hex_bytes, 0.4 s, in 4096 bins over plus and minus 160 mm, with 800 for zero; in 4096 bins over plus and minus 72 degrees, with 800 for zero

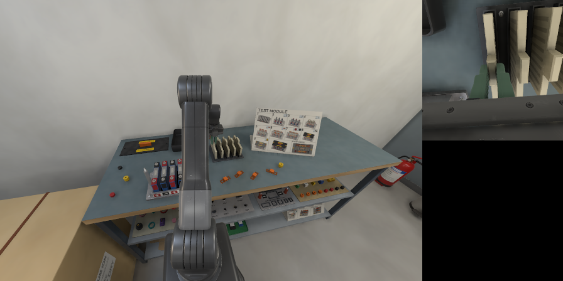R 17 581 725, 0 100 0, 98 0 20, 11. Base. Head -11 38. Camera 684, 0 62 79, 100 0 0

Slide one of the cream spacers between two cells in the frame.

7E97DA5A5800800800EF0800800800800800
